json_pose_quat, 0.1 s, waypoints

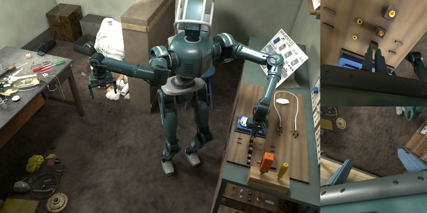R 164 -571 345, 0 0 -100, 0 100 0, 110. L 520 189 76, 1 -1 -100, -48 -88 0, 8. Base. Camera 1252 -659 1253, -68 25 -69, 35 94 0
{"right": {"position": [0.164, -0.571, 0.345], "rotation": [0.000, 0.000, -1.000, 0.000], "gripper": 0.110}, "left": {"position": [0.520, 0.189, 0.076], "rotation": [0.002, 0.969, -0.247, 0.007], "gripper": 0.008}, "base": [0.000, 0.000, 0.000]}

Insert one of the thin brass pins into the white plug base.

{"left": {"position": [0.520, 0.189, 0.069], "rotation": [-0.002, 0.969, -0.249, 0.004], "gripper": 0.009}, "base": [0.000, 0.000, -0.001]}
